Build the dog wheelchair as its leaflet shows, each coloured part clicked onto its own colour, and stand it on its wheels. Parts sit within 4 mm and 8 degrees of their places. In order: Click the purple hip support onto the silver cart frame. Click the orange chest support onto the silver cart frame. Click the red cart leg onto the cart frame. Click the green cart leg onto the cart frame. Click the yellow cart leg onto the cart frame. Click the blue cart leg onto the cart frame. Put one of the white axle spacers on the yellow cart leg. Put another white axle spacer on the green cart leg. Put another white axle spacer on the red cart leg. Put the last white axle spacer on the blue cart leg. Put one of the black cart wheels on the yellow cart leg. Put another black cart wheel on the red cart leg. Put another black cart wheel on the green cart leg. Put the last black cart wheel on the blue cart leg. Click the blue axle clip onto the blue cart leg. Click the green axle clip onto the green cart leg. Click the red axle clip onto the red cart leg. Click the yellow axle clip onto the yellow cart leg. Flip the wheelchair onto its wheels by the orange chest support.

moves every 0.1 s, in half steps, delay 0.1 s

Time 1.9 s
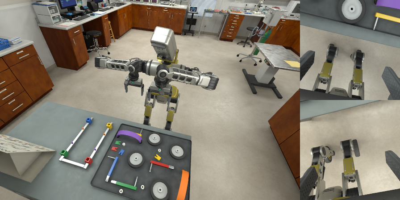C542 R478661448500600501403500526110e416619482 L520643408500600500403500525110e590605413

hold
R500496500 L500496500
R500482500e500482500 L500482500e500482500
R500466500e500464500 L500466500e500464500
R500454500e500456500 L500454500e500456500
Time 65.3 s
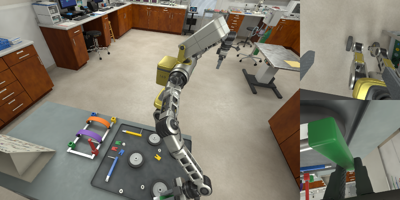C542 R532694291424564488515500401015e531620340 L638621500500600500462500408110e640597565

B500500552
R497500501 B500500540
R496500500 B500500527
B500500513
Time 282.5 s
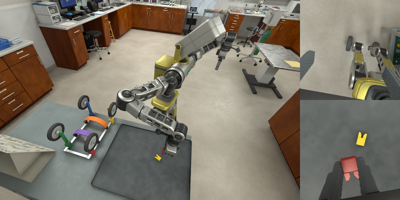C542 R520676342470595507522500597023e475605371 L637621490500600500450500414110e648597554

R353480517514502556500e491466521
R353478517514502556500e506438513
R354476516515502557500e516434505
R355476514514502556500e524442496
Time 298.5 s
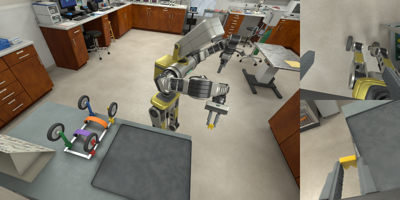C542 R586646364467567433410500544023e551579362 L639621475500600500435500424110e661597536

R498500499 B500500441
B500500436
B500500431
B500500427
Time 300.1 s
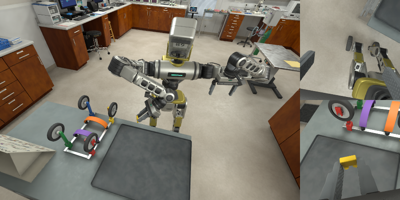C542 R484646379427567487482500598023e461579406 L604621401500600500400500507110e667597420

B500500429
B500500433
B500500437
B500500442
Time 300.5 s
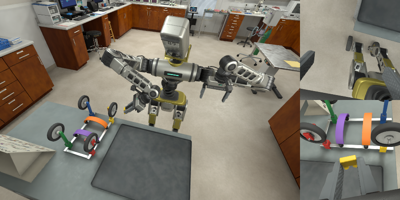C542 R466646394426567502503500600023e450579426 L589621391500600500404500527110e654597397

B500500448
B500500453
R501500498 B500500459
L502500501 B500500465
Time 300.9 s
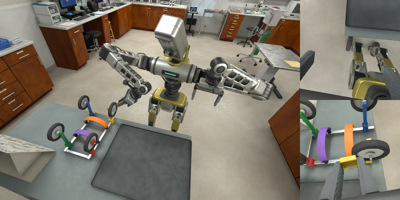C542 R455646407427567513517500599023e444579441 L576621387500600500409500541110e641597382

B500500472
B500500479
B500500485
R501500498 L503500499 B500500492
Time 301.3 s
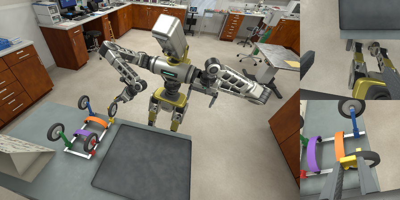C542 R451646414428567518524500597023e442579448 L571621385500600500412500547110e635597376

hold
hold
hold
R500500500
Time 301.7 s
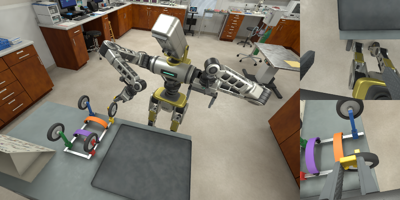C542 R451646414428567518524500597023e442579448 L571621385500600500412500548110e635597376

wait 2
R498518503e505496496
R497538508500502500500e511496490
R497566512500504500500e506516480
R495586516501504498500
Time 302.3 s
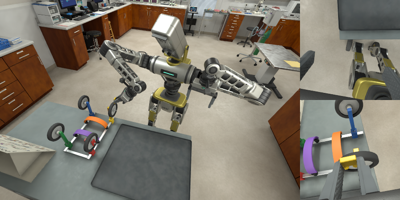C542 R451652415428567519526500597023e444580446 L571621385500600500412500548110e635597376

R494576513
R497550508498502499500
R501524503
hold
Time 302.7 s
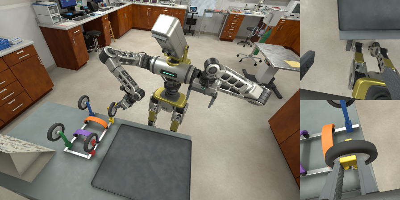C542 R450666418429567521528500596023e443587442 L571621385500600500412500548110e635597376

hold
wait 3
R500498500
hold
hold
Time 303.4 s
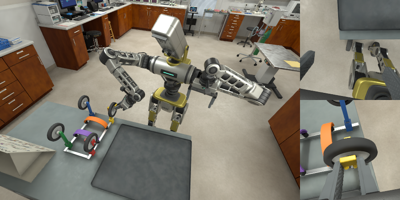C542 R450666417429567520528500596023e443587442 L571621385500600500412500548110e635597376

hold
R494506501
R489512502
R489516502500502500500
R493516500
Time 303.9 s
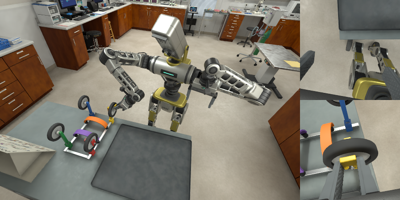C542 R448667418429567521528500596023e442588443 L571621385500600500412500548110e635597376

R494514501
R496510502
R496508502
R497508501
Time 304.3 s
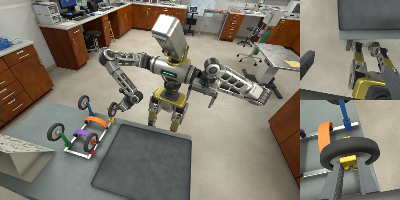C542 R447670418429567521528500596023e441590442 L571621385500600500412500548110e635597376

R500508500
R500508500
R500510500
R500510500
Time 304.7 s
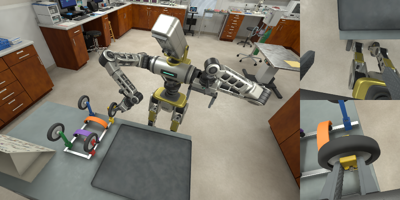C542 R447672418429567521528500596023e441591442 L571621385500600500412500548110e635597376

hold
hold
hold
R503508499
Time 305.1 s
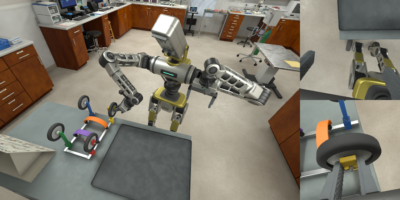C542 R447673418429567521528500596023e441592441 L571621385500600500412500548110e635597376

R503516499
R502520501
R500524500
hold
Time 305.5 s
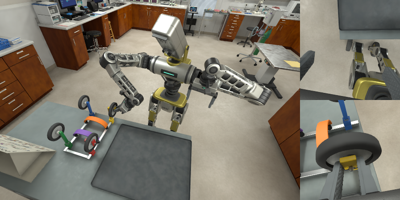C542 R447674418427565522529500596023e442593440 L571621385500600500412500548110e635597376

hold
R496514502
R496506502
R497498501
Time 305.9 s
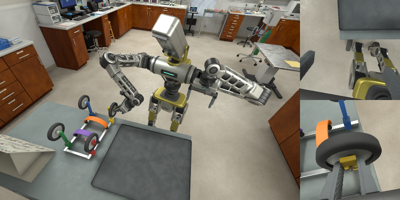C542 R447674418428566521529500596023e442592440 L571621385500600500412500548110e635597376

R500492500
R503490499
hold
hold
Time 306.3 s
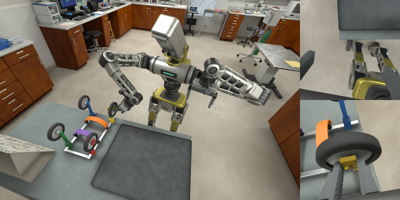C542 R447673418429568521529500596023e441592442 L571621385500600500412500548110e635597376

R500496500
R500498500
R500502500
R500504500
R501504498
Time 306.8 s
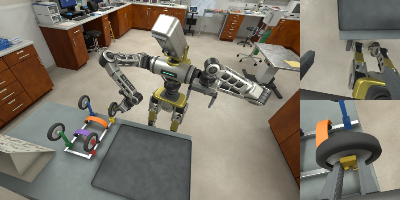C542 R447673418429567521529500596023e441592441 L571621385500600500412500548110e635597376

R499502497500500500517
R498500499
hold
hold
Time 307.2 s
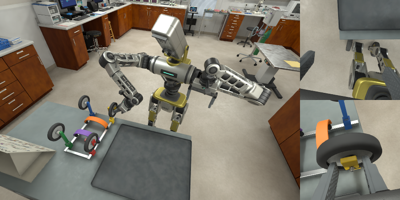C542 R447673418429567522529500596040e441592441 L571621385500600500412500548110e635597376

R503500499
R512490496
R523476494
R530458493495510492500
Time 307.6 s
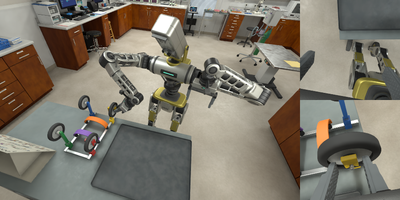C542 R449671417429567521529500596040e442591441 L571621385500600500412500548110e635597376

R530446493488522482500
R514450497480536473500e473468554
R496460502473546464500
R486466503471552460500
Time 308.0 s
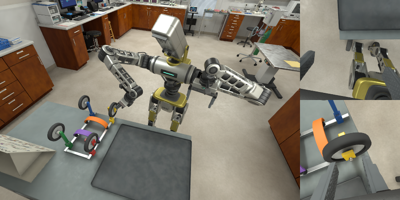C542 R453661417450583526552505585040e437585452 L571621385500600500412500548110e635597376

R482468502469552459500
R482468502469552459500
R482468502471550460500
R481468500473548464500
